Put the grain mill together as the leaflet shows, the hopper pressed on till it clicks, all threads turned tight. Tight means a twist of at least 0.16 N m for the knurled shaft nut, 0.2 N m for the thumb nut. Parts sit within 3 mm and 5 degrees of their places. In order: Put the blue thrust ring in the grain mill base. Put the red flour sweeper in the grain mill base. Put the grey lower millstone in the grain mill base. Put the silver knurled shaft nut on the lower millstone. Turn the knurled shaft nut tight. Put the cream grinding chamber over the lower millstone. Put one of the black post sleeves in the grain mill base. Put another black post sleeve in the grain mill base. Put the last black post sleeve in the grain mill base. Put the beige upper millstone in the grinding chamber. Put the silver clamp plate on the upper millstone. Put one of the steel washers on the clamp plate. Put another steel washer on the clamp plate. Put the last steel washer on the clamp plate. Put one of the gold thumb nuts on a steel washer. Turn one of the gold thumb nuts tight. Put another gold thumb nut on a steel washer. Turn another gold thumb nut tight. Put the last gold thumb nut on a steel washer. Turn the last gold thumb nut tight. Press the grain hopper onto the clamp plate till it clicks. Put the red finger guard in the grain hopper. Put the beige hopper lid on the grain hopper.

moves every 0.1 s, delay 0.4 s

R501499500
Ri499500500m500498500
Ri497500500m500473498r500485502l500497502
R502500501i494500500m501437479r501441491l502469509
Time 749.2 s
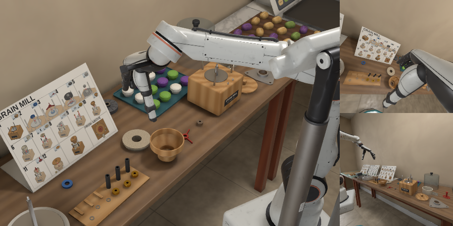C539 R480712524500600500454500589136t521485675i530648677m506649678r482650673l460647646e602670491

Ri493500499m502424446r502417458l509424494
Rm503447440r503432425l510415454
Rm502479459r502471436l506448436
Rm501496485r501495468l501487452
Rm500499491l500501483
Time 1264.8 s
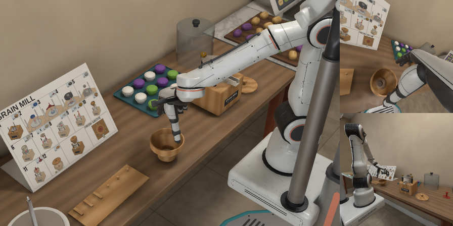C539 R502782576501600501468499595136t521486676i534647678m509647678r486557593l470555585e608670556

hold
hold
hold
hold
hold
R502500501
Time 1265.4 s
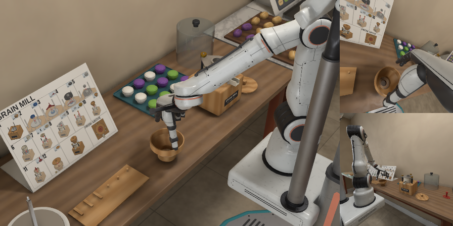C539 R501787575500600500468500595136t521486676i534647678m509647678r486557593l470555585e604670556

hold
R501499501
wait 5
R500508501
R500517501
R501520501
R501517501
R501514500
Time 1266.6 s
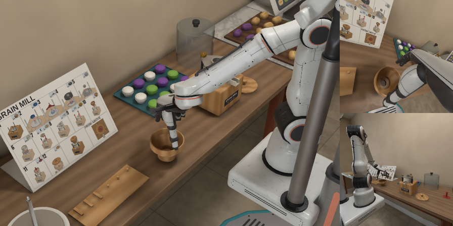C539 R501787576500600500468500595136t521486676i534647678m509647678r486557593l470555585e605670556

R501513500
R501507500
R501502501
hold
Rt500505501i500497500m500497500
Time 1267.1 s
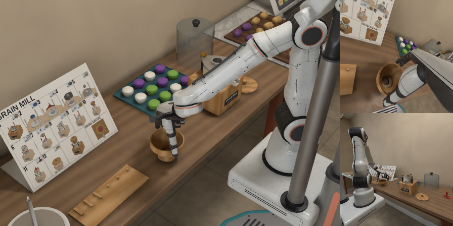C539 R501796576500600500468500595136t521486676i534647678m509647678r486557593l470555585e598670555

Rt500508501i500495500m500495500
Ri500495500m500495500
Rt500505500i500495500m500495500
Rt500504500i500494500m500495500
Rt500504500i500495500m500495500
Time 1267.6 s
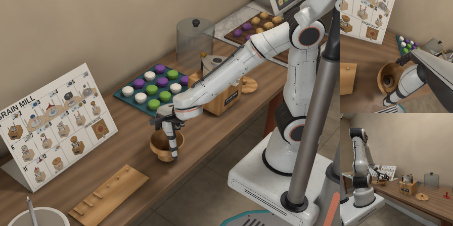C539 R501798576500600500468500595131t521491677i534643678m509644678r486557593l470555585e597670555

Rt500499500i500500501m500495500
Ri500501500m500495500
Rt500510501i500494500m500496500l501500499
Rt501529502i499485501m500489500r500501497l501501497
Rt502545500i499478502m500481500r500500496l501501496
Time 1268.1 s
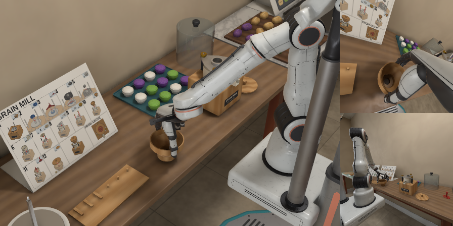C539 R501798576500600500468500595121t521495676i534637678m509638678r486557593l470555585e597670555

Rt502548498i499476502m500478499r500500496l501501496
R501499500t502548498i498475502m500477499r500500496l501501496
R501496500i498475501r500500496
R501492501r500501496l500500497
R500488501r499501496l500500497
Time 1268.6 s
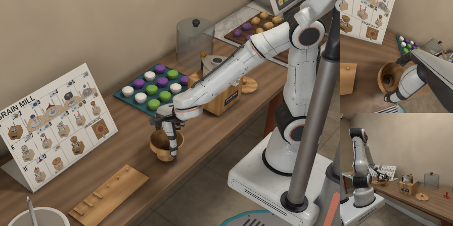C539 R501798576500600500468500595116t521498677i534636678m508636678r486557590l470556581e597670555

R501486500
R501483500r499501496l500501497
R501483501
R500489501
Rr500502498l500501498
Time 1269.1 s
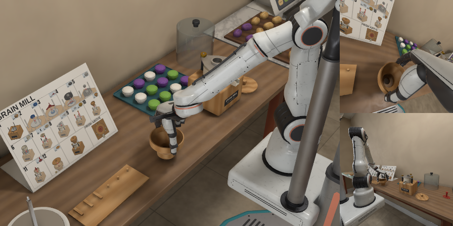C539 R501794576500600500468500595116t521498677i534636678m508636678r486558584l470557576e600670555

hold
hold
R501485500
R501470501
R502457503
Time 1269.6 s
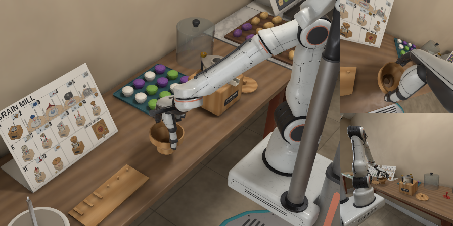C539 R500789576500600500468500595116t521498677i534636678m508636678r486559580l469559573e603670556

R504451506
R507451511
R510457517
R514462525500499499500
R518467531
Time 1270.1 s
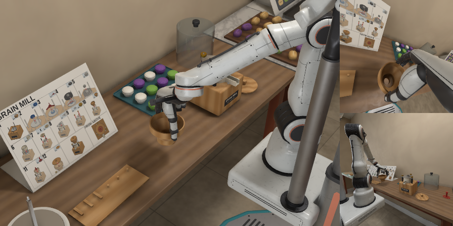C539 R501776576500600500468500595116t521498677i534636678m508636678r486560580l469559572e609670556

R522473537
R525478541
R526482543
R526484544
R526484545
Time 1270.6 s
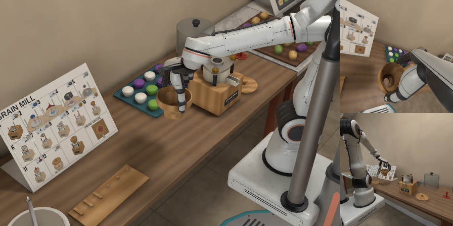C539 R508755588500600499467501595116t521498677i534636678m508636678r486560580l469559572e624672556

R526484544502499499500
R526484544
R526484545
R526484545
R526484545
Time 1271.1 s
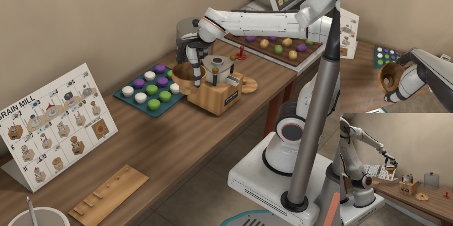C539 R523745614501600498466502594116t521498677i534636678m508636678r486560580l469559572e634675545

R526484545
R527484545
R525485542503500499500
R524486540
R520489535
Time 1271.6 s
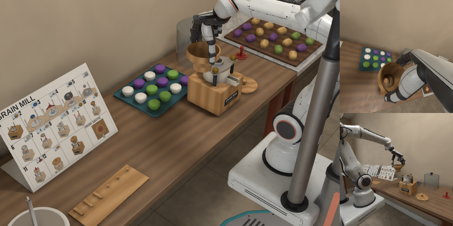C539 R537736638501600499466502594116t521498677i534636678m508636678r486560580l469559572e626674537

R517493529
R512501521
R508508514
R505515508
R503517504
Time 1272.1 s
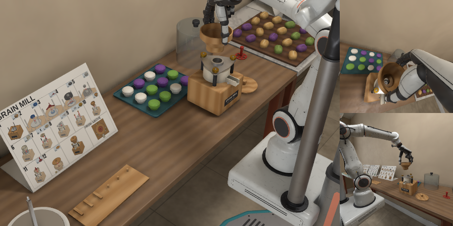C539 R549730658502600500465501594116t521498677i534636678m508636678r486560580l469559572e616672539

R501511501
hold
R500499499
hold
hold
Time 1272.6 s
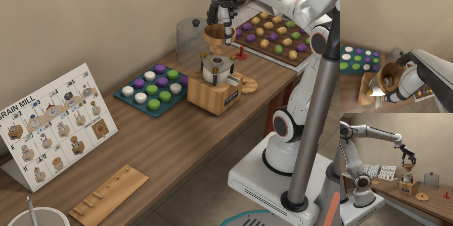C539 R552737662502600500466500594116t521498677i534636678m508636678r486560580l469559572e614672541

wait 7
R500508499
R500517499501500500500
R500519500
R501516500t502547498i498474501r499501499
R501514500
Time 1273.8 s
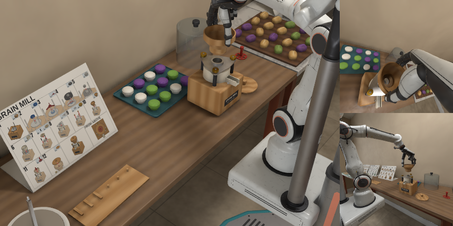C539 R551737662502600501466500594116t521498677i534636678m508636678r486560580l469559572e615672541

R501513499
R500509500
R500506500
hold
hold
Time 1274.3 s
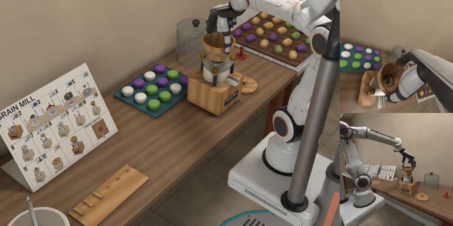C539 R551746662502600502466499594116t521498677i534636678m508636678r485560579l469559572e615672541

R501503500
R501506500
R501509500
R501512500
R501515499t503549497i498474501r500501500
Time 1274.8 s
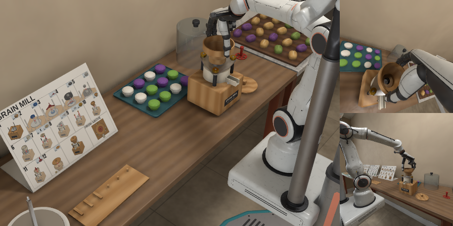C539 R551749662502600502466499594116t521498677i534636678m508635678r485560579l469559572e615672541

R501517499
hold
hold
R500513499
hold
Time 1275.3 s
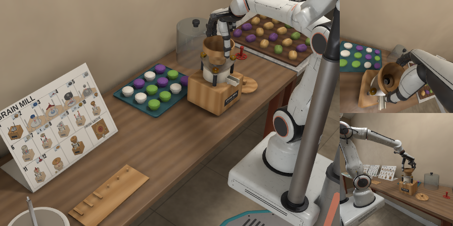C539 R551750662501600503466498594116t521498677i534635678m508635678r485561579l469559572e615671541

hold
R500508499
R500504499
R500499500
R500496500
R500495499
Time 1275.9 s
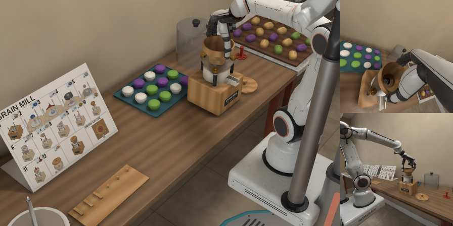C539 R552750662501600503466498594116t520498676i534635678m508635678r485561579l469559572e615672541

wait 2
R500496500t501525501i499487501m500488500
Rt500499500i500499500m500499500
Ri500501500m500501500
Rt500499500i500502500m500502500
R500499499t500500501i500502500m500502500
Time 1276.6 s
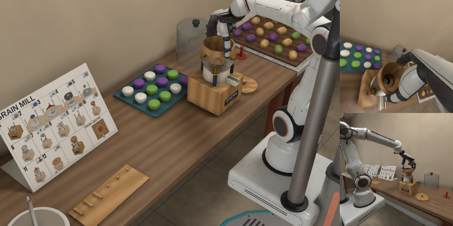C539 R552750662502600503466498594116t520498677i534635678m508635678r485561579l469559572e615672540

Rt500499500i500502500m500502500
Rt501494500i500505501m501507500r500498505l501498505
Ri500505500l500498504
Ri499503500r500497509l501498508
Rr500499506l501499505
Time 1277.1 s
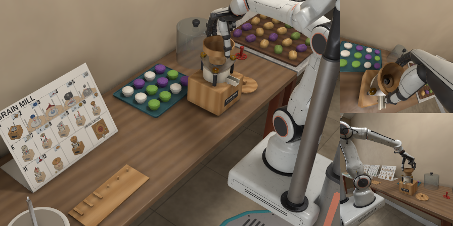C539 R551749662502600502466499594122t520494677i534639678m508638678r485561579l469559572e615672541

Rr500500505l501500503
Rr500500503l500500502
R501496500r500500503l500500502
R500490500r500500503l500500502
R500484500r500499502l501500502
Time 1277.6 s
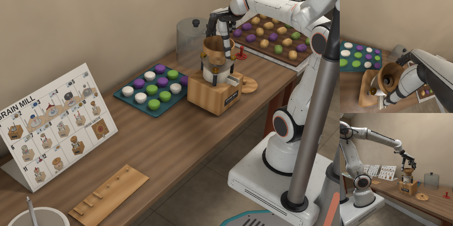C539 R551749662502600502466499594135t521488676i533644678m509644678r486558589l469556580e615672541

R500482500
R500485500l501499501
R500492500l501499501
hold
hold
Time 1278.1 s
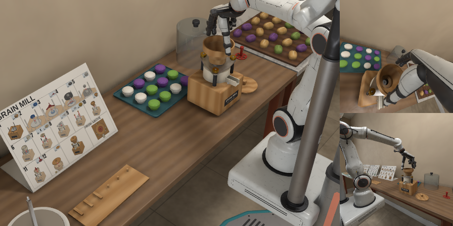C539 R551743662502600502466499594134t521489676i533644678m509644678r486557593l470556584e615672540

R502488501t500503500i500497500m500497500
R503476503t500509500i500492500m500492500
R506474507t500512500i500488500m500488500
R510480511t500512500i500489500m500488500
R515488516t500512500i500489500m500488500
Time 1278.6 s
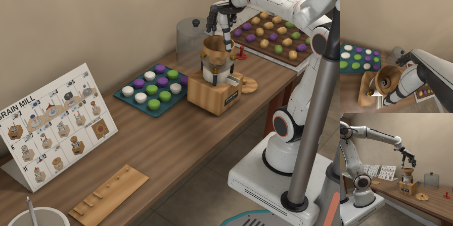C539 R552739662502600502466499594132t521490677i533643678m509644678r486557594l470555584e615672540

R520495522499499500500t500512500i500489500m500488500
R526502529t500512500i500489500m500488500
R530506535500499500500t500511500i500489500m500488500
R531510539t500510500i500489500m501488500
R530513541500500500500t500509500i500488500m501488500
